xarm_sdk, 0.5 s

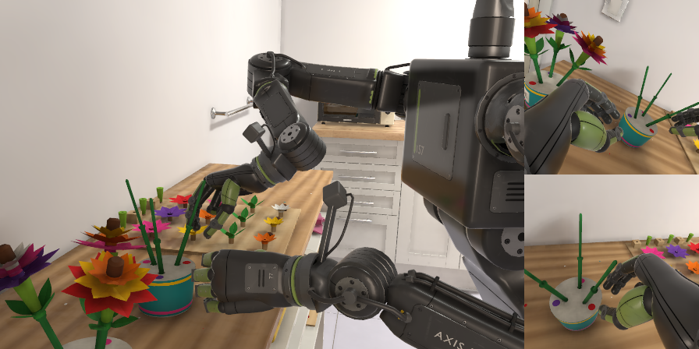R 484 -34 129, 46 28 -84, 67 -73 12, 23, tips 15 28 125, 24 66 126, 7 66 125, -10 40 66, -21 39 59. L 448 142 130, 30 -87 -40, -95 -25 -16, 11, tips 15 -34 124, 21 -60 125, 4 -60 125, -12 -60 122, -28 -62 109. Base. Camera 442 786 419, -7 -97 -23, -100 7 1
right.set_servo_cartesian([483.6, -34.3, 129.2, 171.8, -31.5, 46.6])
right.set_gripper_position(203)
right.move_thumb(15.1, 28.1, 124.7)
right.move_index(23.8, 65.9, 125.5)
right.move_middle(6.5, 66.1, 124.9)
right.move_ring(-10.1, 40.1, 65.9)
right.move_little(-21.3, 38.6, 59.4)
left.set_servo_cartesian([448.3, 141.9, 129.6, -157.7, -64.6, -95.5])
left.set_gripper_position(98)
left.move_thumb(14.7, -33.6, 124.3)
left.move_index(21.0, -59.5, 125.4)
left.move_middle(4.1, -59.8, 124.9)
left.move_ring(-12.5, -60.1, 121.8)
left.move_little(-27.8, -62.1, 109.3)
base.move(0.0, 0.0, 0.0)

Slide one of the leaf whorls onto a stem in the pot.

right.set_servo_cartesian([483.3, -34.3, 129.3, 171.8, -31.5, 46.6])
right.set_gripper_position(610)
right.move_thumb(15.0, -11.8, 122.7)
right.move_index(15.8, 105.5, 123.6)
right.move_middle(6.0, 42.7, 78.6)
right.move_ring(-10.2, 40.0, 65.9)
right.move_little(-21.0, 38.6, 59.4)
left.set_servo_cartesian([447.9, 141.8, 129.9, -157.7, -64.5, -95.5])
left.set_gripper_position(97)
left.move_thumb(14.7, -33.7, 124.3)
left.move_index(21.0, -59.2, 125.7)
left.move_middle(4.1, -59.9, 124.9)
base.move(-0.1, -0.1, 0.0)
